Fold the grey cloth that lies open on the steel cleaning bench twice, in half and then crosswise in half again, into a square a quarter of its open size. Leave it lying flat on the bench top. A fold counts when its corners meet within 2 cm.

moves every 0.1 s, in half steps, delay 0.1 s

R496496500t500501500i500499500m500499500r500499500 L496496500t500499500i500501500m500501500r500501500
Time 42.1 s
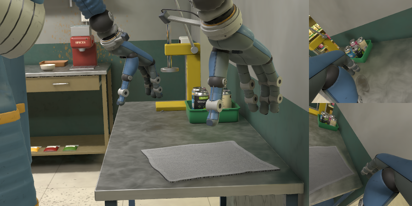C511 R547563529500600500570500571154t526483696i537667699m507668700r478668694e467407506 L486579683500600500430500429154t526517696i537333698m507332700r478331694e404434608

R494496502t500509502i500491501m500491500r500491500 L496496498500502500500t500491502i500509501m500509500r500509500
R492496503500504500500t500512502i500487501m500488500r500488500 L496496494t500488501i500513501m500512500r500512500
R487498507500506500500t500515501i500487500m500488500r500488500 L497498488500506500500t500485501i500513500m500512500r500512500
R481498513500510500500t500511500i500488500m500488500r500488500 L497498482500508500500t500488500i500512500m500512500r500512500
R475500516500510498500t500509499i500488500m500488500r500488500 L500498474500512498500t500488500i500512500m500512500r500512500
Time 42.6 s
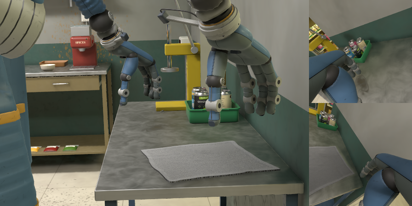C511 R546563530499600500572500570128t527498698i537651700m507654700r478655694e466407507 L486579681499600500428500430128t527502698i537349700m507346699r478345694e404434608

R468502522500512498500t500511500i500487500m500488500r500488500 L501500466500512498500t500488500i500513500m500512500r500512500
R464506525500512498500t500512500i500488500m500488500r500488500 L501502458500512500500t500488500i500512500m500512500r500512500
R460512529500512500500t500512500i500488500m500488500r500488500 L502502452498512500500t500489500i500512500m500512500r500512500
R457516531500510500500t500510500i500488500m500488500r500488500 L504504446498512500500t500490500i500512500m500512500r500512500
R459518531500510500500t500509500i500488500m500488500r500488500e477516536 L502504444498512500500t500491500i500512500m500512500r500512500
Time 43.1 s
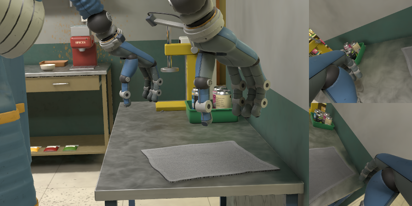C511 R540564535500600500578500563091t527515698i537631700m507634700r478634694e458408516 L487579674500600501423500437090t527483698i537369700m507366700r478366694e400432611

R457522531500510500500t500510500i500488500m500488500r500488500e484512525 L502506444498512500500t500491500i500512500m500512500r500512500
R458524529500512500500t500509500i500488500m500488500r500488500e490510519 L502506446498512500500t500491500i500512500m500512500r500512500
R458524529500512500500t500509500i500488500m500488500r500488500e490512523 L502508446498512500500t500491500i500512500m500512500r500512500
R460526529500512502500t500509500i500488500m500488500r500488500e492514525 L504510446498512500500t500491500i500512500m500512500r500512500
R460528529500510502500t500510500i500490500m500488500r500488500e492518529 L504512446498512500500t500490500i500510500m500512500r500512500
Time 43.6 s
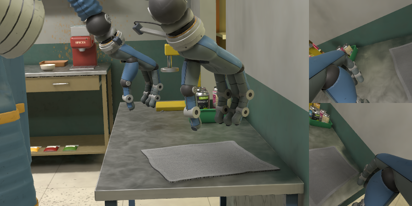C511 R532570542500600500583500555054t527531698i537609700m507612700r478612694e450411523 L488581662500600501417500444053t527468698i537391700m507388700r478387694e397430613

R460530529500510500500t500511500i500495500m500495500r500495500e494520530 L504512446498512500500t500490500i500505500m500505500r500505500
R462530527500510500500t500511500i500497500m500495500r500495500e491522531 L504512446498512500500t500489500i500503500m500505500r500505500
R462530527502510500500t500502499i500497499m500498499e491524533 L502512446500512500500t500497499i500503499m500502499
R464532525502510500500t501512497i500491498m500493499e493524536 L502514446500512500500t501487497i500509498m500507499
R464532525500512500500t500502500i500499500m500499500e493526534 L504516446498512498500t500497500i500501500m500501500
